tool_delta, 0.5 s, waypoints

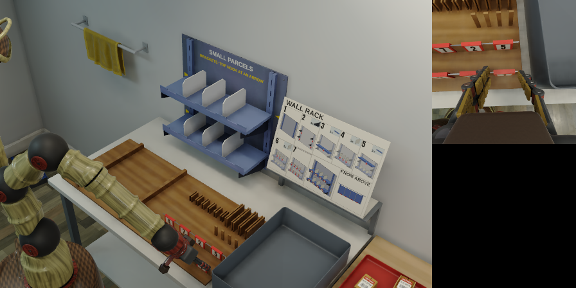R -49 1353 1130, 34 85 39, 74 1 -67, 61. Camera 1425, 0 60 80, 100 -1 0

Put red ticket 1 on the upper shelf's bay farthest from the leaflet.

R495501509500501500500
